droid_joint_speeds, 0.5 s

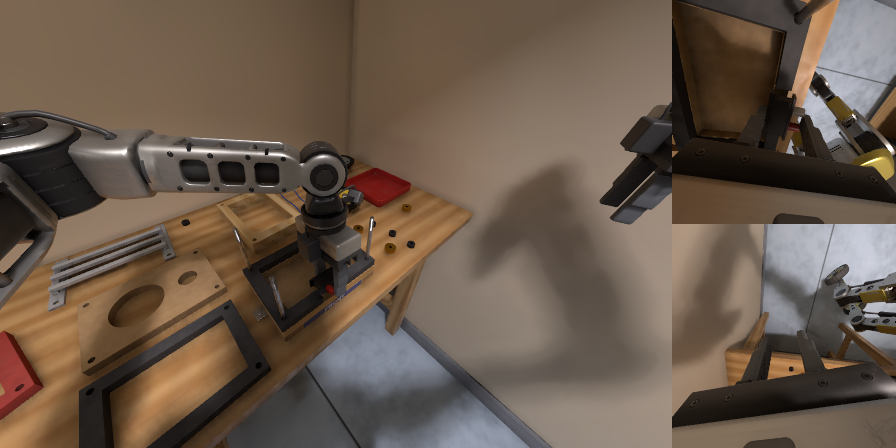R joints 132 74 -112 97 -76 107 -39, 390 -413 1115, 0 0 -100, -88 47 0, 37. L joints 95 19 -97 101 102 -82 31, 374 10 962, -13 -4 -99, -76 -64 12, 46. Torso joints 421. Base. Head 0 40. Camera 125 0 1304, 76 0 -64, 0 -100 0

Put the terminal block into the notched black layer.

[0.00, 0.00, 0.00, 0.00, 0.00, 0.00, 0.00, 0.67, -0.04, -0.02, -0.01, -0.04, -0.02, 0.02, -0.03, 0.67, 0.000, 0.000, 0.000, 0.000, 0.00, 0.00]
